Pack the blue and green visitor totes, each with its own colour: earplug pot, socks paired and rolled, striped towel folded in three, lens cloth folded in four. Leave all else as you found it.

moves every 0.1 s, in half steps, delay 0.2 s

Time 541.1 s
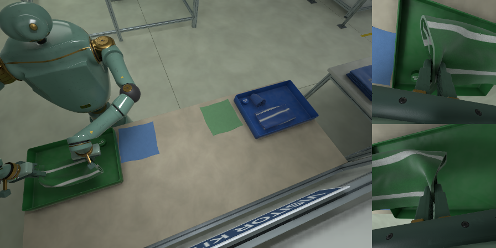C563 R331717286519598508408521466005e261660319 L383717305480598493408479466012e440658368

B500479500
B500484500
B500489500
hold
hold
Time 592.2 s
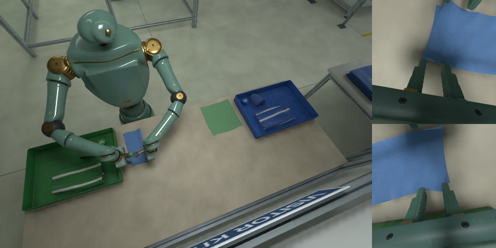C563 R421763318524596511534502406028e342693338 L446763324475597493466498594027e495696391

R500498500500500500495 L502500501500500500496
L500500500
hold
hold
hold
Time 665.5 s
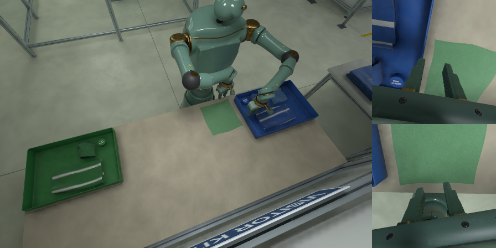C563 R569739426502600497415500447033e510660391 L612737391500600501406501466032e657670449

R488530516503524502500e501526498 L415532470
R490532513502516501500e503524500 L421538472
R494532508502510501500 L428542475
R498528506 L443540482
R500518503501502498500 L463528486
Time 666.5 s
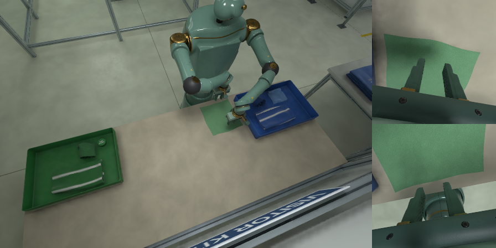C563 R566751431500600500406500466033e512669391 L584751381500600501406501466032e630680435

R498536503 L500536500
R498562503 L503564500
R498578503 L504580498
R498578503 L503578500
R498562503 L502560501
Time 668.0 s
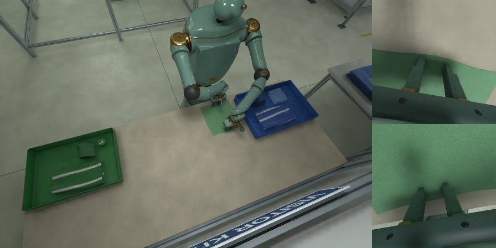C563 R566773431500600500406500466030e513686394 L584774381500600500406500466032e624694437

R497506500500500500497 L499504502500500500495
hold
hold
hold
R500506500500502500495 L502504501502500501495
hold
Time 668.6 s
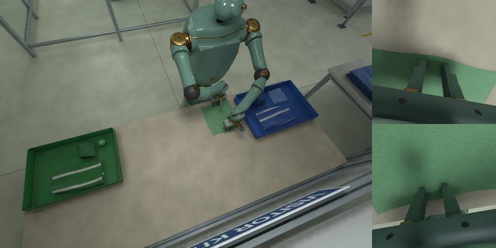C563 R566773431500600500406500465027e513686394 L584774381501600500406500466027e624694437

R500506500500500500500
L502504501500500500500
R500506500500500500496 L502504501500500500496
hold
hold
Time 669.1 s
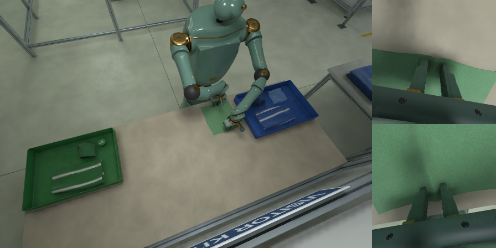C563 R566773431500600500406500466018e513686394 L584773381500600500406500466018e624694437

hold
R497506500500500500495 L500504500500500500495
hold
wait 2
R500506500500500500496 L502504501500500500496
hold
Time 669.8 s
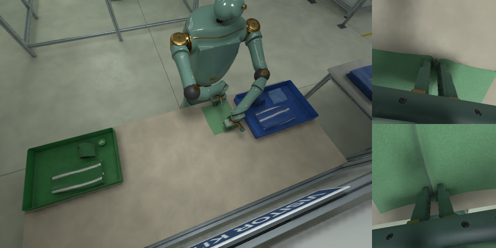C563 R566773431500600500406500466014e513686394 L584774381500600500406500466013e624694437

hold
hold
R499506502500502500497 L500504500502500501497
hold
R499506502500500500505
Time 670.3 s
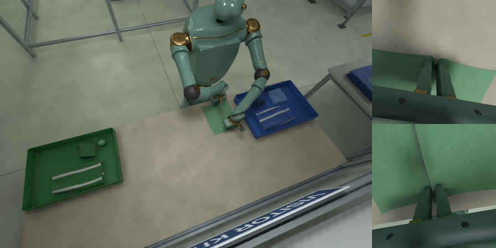C563 R566773431500600500406500465003e513686394 L584774381500600500406500466003e624694437

hold
R499506502502500501497 L500504500500500500495
hold
hold
hold
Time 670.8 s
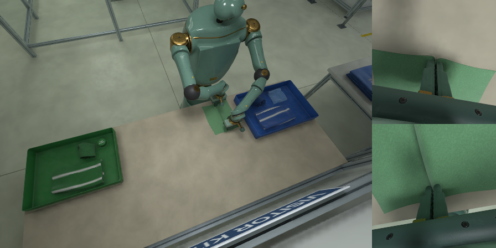C563 R566773431500600500406500466002e513686394 L584774381500600500406500466002e624694437

hold
R499506502500500500504
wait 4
R499498502 L502496501
R497488500 L500488500
R499474502 L500472500
R499460502 L500458500
R498452499499500504500 L500450497499500502500
R497448498498500506500 L496448495499500504500
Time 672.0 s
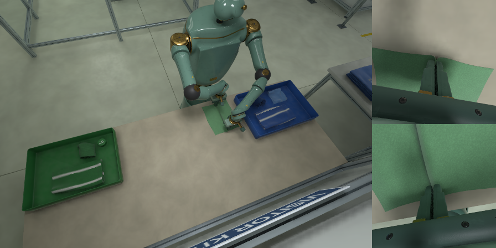C563 R565771431500600500406500466002e513684393 L584771381500600500406500466002e625693437

R496446495498500509500 L496444492497500508500
R496444492497500510500 L496442492495500509500
R492444491497500513500 L494442488495500514500
R489444489495500516500 L488444486495500516500
R484446485493500522500 L482444484491500521500
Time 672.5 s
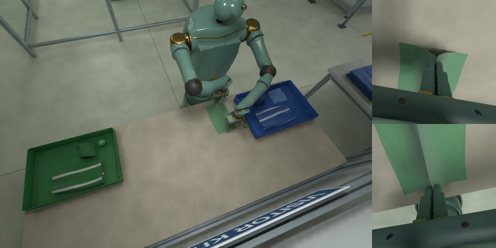C563 R565758430495600498406495466002e515672392 L584758380495600498406495466002e630686437

R478446483491500525500 L479444481491498525500
R475448483491500528500e528448516 L477446480489498527500
R475450483491500528500 L477450480489500527500e521492506
R480460487493500522500 L479460484491500521500
R487472490495500516500 L487470487493500515500
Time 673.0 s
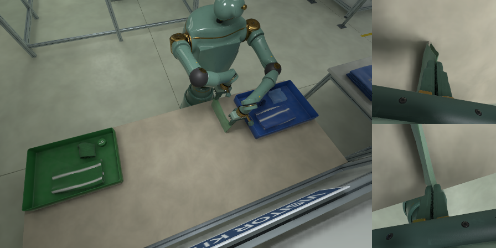C563 R560744425477597491409475467002e520656395 L579743375476597491409475467002e636683438

R492486497 L492486494
hold
hold
hold
hold
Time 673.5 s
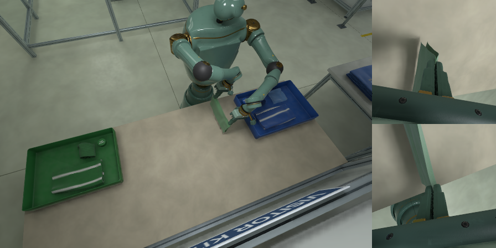C563 R557737423465593487413463468002e523650397 L576737373465593487413463468002e638682438

hold
hold
hold
hold
hold
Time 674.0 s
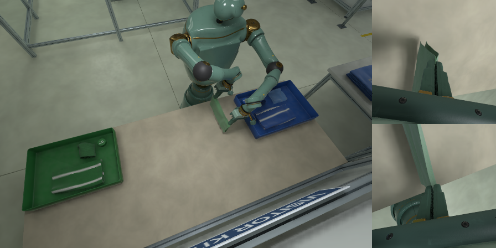C563 R557737423465593487413463468002e523650397 L576737373465593487413463468002e638682438

hold
hold
hold
hold
hold
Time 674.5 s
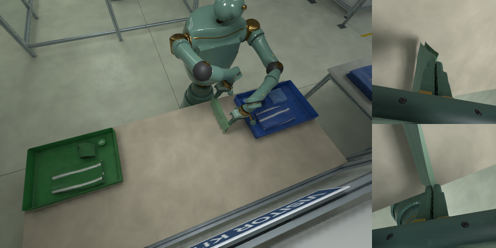C563 R557737423465593487413463468002e523650397 L576737373465593487413463468002e638682438

hold
R497502500499500502500 L498500499499500502500
R488502496498500506500 L489500494498500506500
R474502488496500512500 L477502487496500512500
R457504477493500520500 L458504476493498520500
R443508469491500525500 L443508466489498524500
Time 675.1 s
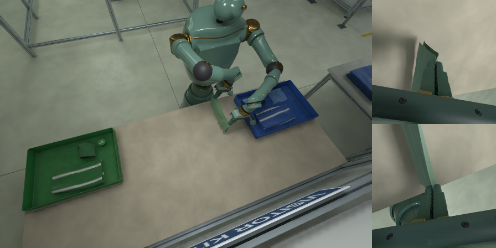C563 R556737422464592486413461469002e523650398 L575737372463592487413461469002e638683438

R436510466491500528500 L435510463488500526500
R432512468492502527500e495506496 L436512466488500526500e474522501
R435514470493500522500e490512493 L439514468490498523500e452530496
R441518472494500518500e489514491 L444518472494498518500e444534497
R458522483495500514500e501520496 L459522481495498514500
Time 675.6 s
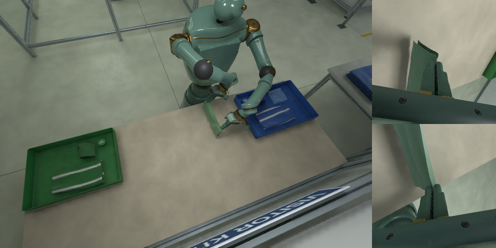C563 R542739415446582480423442472002e524649398 L561740365445582481423442473002e629690437

R480528493495500509500 L483526489494498508500
R510526503 L513524500
R530522513 L533520510
R541520519 L542518517
R545520520 L545516517
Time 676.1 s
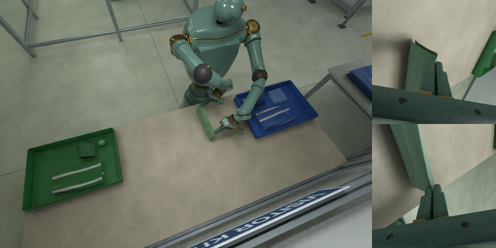C563 R535745410437574477430433475002e525653397 L553745360437575477430433475002e622697437

R545520520 L546518515e534508518
R544522519501500498500e527528514 L545522517501500498500
R542526517502500497500e520542507 L545524517
R541530519502500494500e515552504 L543528516501500496500
R541532516502500494500e514548505 L542530514502500494500
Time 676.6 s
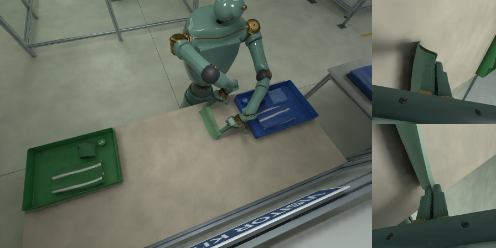C563 R546750414437574477430433475002e535659402 L564750365437575477430433475002e631700442

R539532515503500492500e506548505 L539530515502500494500
R533536516503500492500e500554503 L535532514503500492500
R529538515503500490500e499550502 L530534513503500490500
R526540512503500490500e496542502 L527538511503500490500
R523540510504502488500 L524538508503500490500
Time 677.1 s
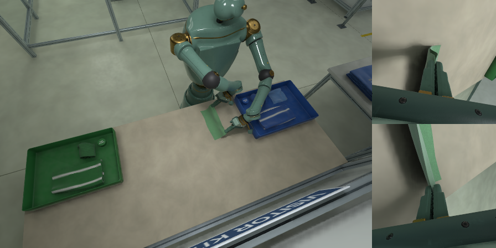C563 R556758418441578478427437473002e537672403 L575758368441578479427437473002e636703445

R518538509504502488500 L520536507503500490500
R514536508503500490500 L515534507503500490500
R511528506502500491500 L512526504503500492500
R508520503502500494500 L508518503502500494500
R503510502 L504510501
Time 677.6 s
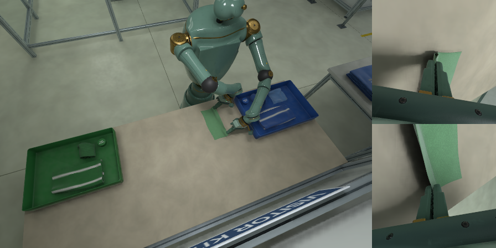C563 R561768420448583481422444472002e537681404 L580768370448583481422445472002e636705446

R500504503
R500502503501500498500
hold
L500498500
hold
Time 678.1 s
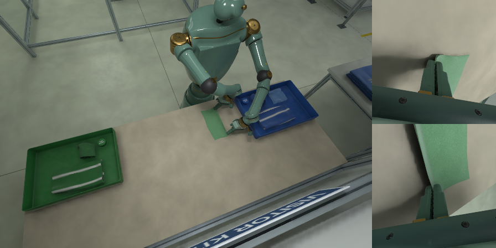C563 R562771421450585482420447471002e536683404 L581771371450585482420447471002e635705446

hold
R499500502500500500514 L500498500500498500514
R499500502500500500506 L500498500500498500506
hold
hold
R500498500500500500505 L499500502500500500506
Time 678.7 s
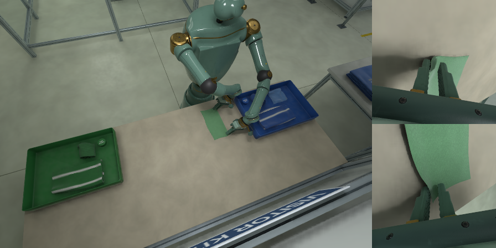C563 R562771421450585482420447471006e536684404 L581771371450585482420447471016e635705446

hold
hold
hold
R499500502500500500505 L500498500500500500504
hold
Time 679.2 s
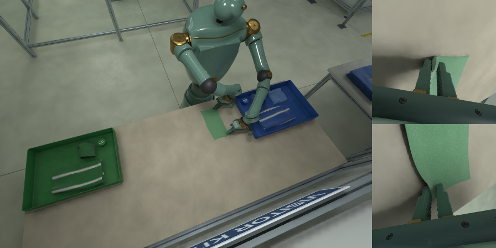C563 R562771421450585482420447471011e536683404 L581771371450585482420447471011e635705446

hold
R502498501 L502498501
R504496501 L503496502
R510492503 L509492505
R515488507 L515488507
R520484510 L521484509
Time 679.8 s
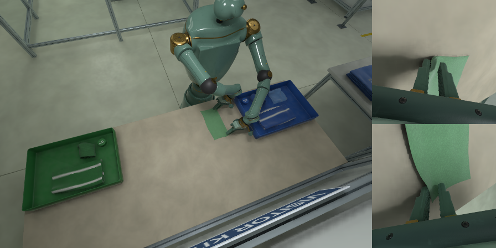C563 R563771421450585482420447471016e536683404 L582770371450585482420447471015e635705446

R523480510500500500503 L525480509498502499504
R520472507504498495500 L524472511499504494500
R509462505505496491508 L523464513503504490508
R496452502509492485500 L522452514503508482500
R488444499512490481503 L520444513503510480500
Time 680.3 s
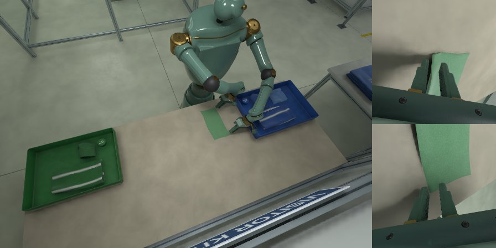C563 R568766423451586482420448470019e539680405 L587766373451585482419448472019e642703448

R487452497511492483500 L517450511503508480500
R491466498507494490500e461484478 L510464507504506485500
R496482499504498495500 L505482504
L502494501501502498505
hold
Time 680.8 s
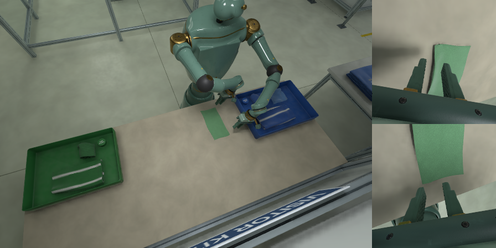C563 R566754423465593487416462461030e529672398 L592754375464592486411462476027e646693446

L499498502500500500497
hold
hold
hold
hold
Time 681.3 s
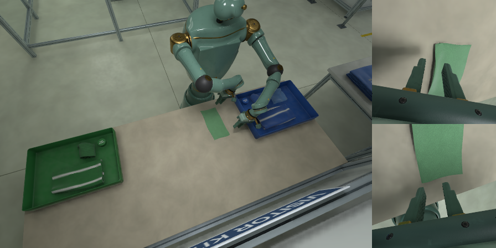C563 R566754422465593487416463461030e528672397 L592754376465593487410463476029e646693446

hold
L497498500
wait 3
R493496500501494498500 L502496504498506499500
R485492493505490496500 L502492507497510498500
R473488486508482493500 L507486510495518494500
R463484482510476490500 L509482515493522492500
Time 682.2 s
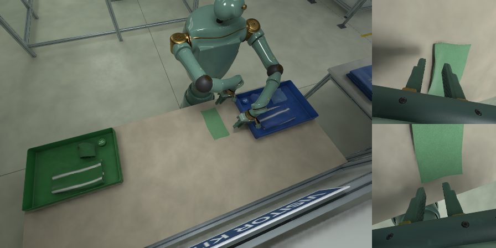C563 R565753422466593487416463459030e527672397 L592753376465593487410463478029e646693446

R456482481511474489500 L511480516493526492500
R455480480511474489500 L511480516493528492500
R456482479511472489500 L512480517495528491500
R456482479511472489500 L512480517495526491500
R456482481511472489500 L511480516493526492500
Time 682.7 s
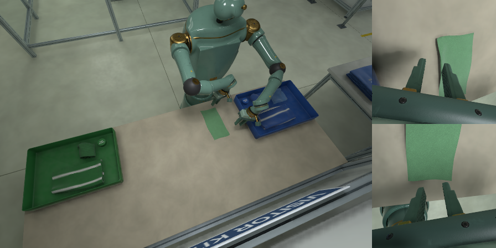C563 R556749418476597490424475440030e510671391 L594749379468594489405468498029e649690447

R457480480510472490500e410512499 L509482517493528492500
R461484478510472490500 L507484518493528492500
R468488476509472489500 L501486518493528492500
R479492474506472489500 L494490518495528494500e506490502
R488496473505470491500 L487496520494528495500e503494500
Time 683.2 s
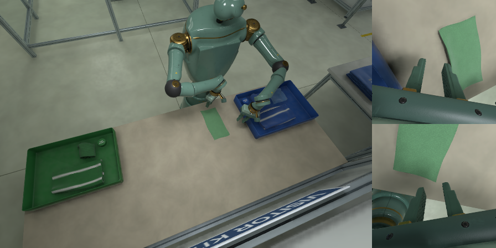C563 R545745412489599495440489421030e486674390 L597745383473596490406476523029e653688449

R492500471502470491500 L483500519494530495500
R493500470503470490500 L481500521494530495500
R495498471503470490500 L480500520494530495500
R495498471503470490500 L481500521492528497500
R495500471503470490500 L481500521494530498500
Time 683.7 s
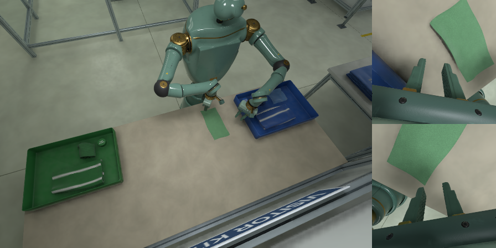C563 R542744405499600498463497407030e472677392 L594743388475597491414483548029e654687449

R495500471501470488500 L481500521495530496500
R494500472501470488500 L480500520494530495500
R494500472503470490500 L480500520492528497500
R498500473503470490500 L478500519492528497500
R502502474501470488500 L477502517492528497500
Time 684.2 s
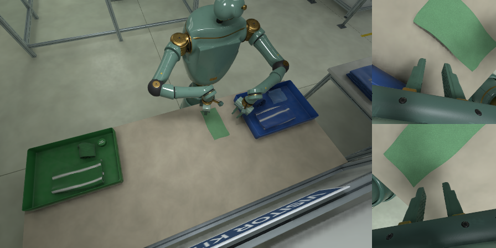C563 R541744397509600501489502401030e464681396 L589744393477597492430489570029e653688449

R513508480500470487500 L469508514494530495500
R523512483499470489500 L461514511494530498500
R531516486499470489500 L458518508494528498500
R534516488499472489500 L460518507494526498500
R526514492497478490500 L467514507494522498500
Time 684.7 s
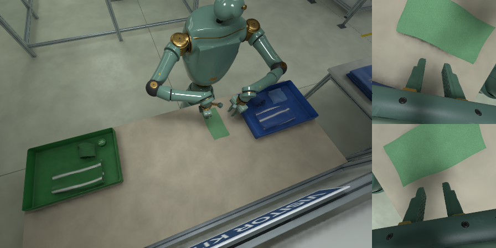C563 R543745391518598506517503402030e462684397 L582745397477597492451496587029e650690448

R518510493498486493500 L476508505496516499500
R510504497 L488504503
R504500501498498499500
L500498500500500500500
R499500502
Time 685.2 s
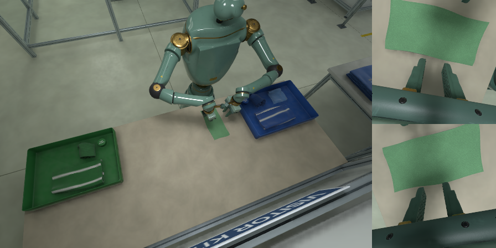C563 R549749389523597509534501406030e465688397 L574749398477597492466500594029e645693446

R500502500 L500500500500500500504
R500516500 L497510500
R503532502500500500505 L496522499
R506558502500500503500 L491538498500500497500
R507576500 L488550496
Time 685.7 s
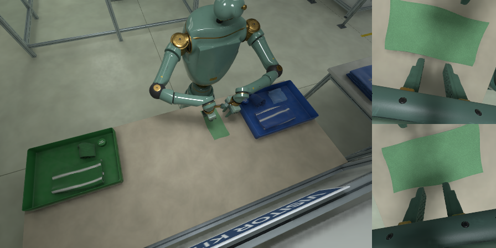C563 R549750389523597508534500406030e466689397 L574749398477597492466500594033e645694446

R506580502499500502500 L487556497
R506570502 L490550497501500498500
R503552502 L493542500
R503534502500500500503 L496532499
R500520500 L500528500
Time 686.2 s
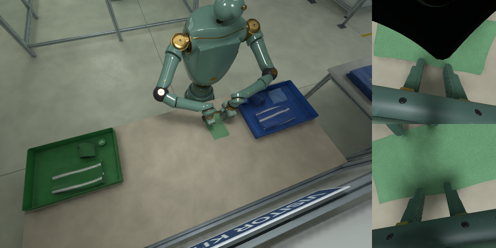C563 R550768389521597508534500406035e470698399 L571762397479597493466500594033e640700446

R500514503498500499496 L499524502
R499508502 L499522502
L500520500
L498520499
L498520499
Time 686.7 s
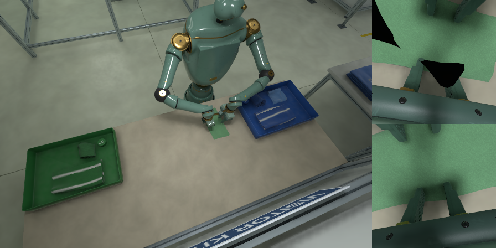C563 R551773389522597507534499406034e471701400 L571769397479597493466500594033e638704447

L500514500
L500508500
L500506500
hold
hold
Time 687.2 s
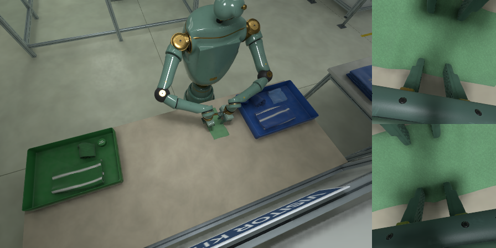C563 R551773389522597507534499406034e471701400 L570773397479597492466500594033e636706447

R499506502500500503495 L500506500500500500496
hold
hold
hold
R498506499500500500496 L502506501500500500495
hold
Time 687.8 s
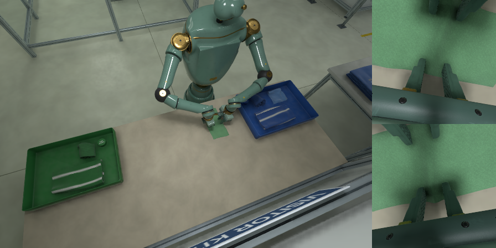C563 R551773389521597507534500406029e471701400 L570773397479597492466500594030e636706447

hold
hold
R500506500500500500495 L502506501500500500496
hold
hold
